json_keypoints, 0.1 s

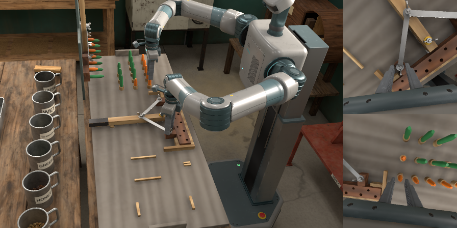R 541 -272 100, 0 0 -100, 0 -100 0, 31. L 518 117 69, 0 0 -100, -53 -85 0, 36. Base. Camera 861 1321 1204, -21 -74 -64, -97 21 8
{"right": {"points": [541.0, -272.1, 220.0, 541.2, -246.6, 100.0, 540.9, -297.8, 100.0]}, "left": {"points": [518.4, 117.3, 189.3, 503.4, 93.8, 69.3, 532.7, 141.2, 69.3]}, "base": [0.0, 0.0, 0.000]}

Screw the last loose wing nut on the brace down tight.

{"right": {"points": [540.7, -272.2, 220.1, 540.9, -246.7, 100.1, 540.7, -297.9, 100.2]}, "left": {"points": [514.5, 118.0, 194.4, 499.6, 94.4, 74.5, 528.9, 141.9, 74.4]}, "base": [0.1, 0.1, 0.000]}
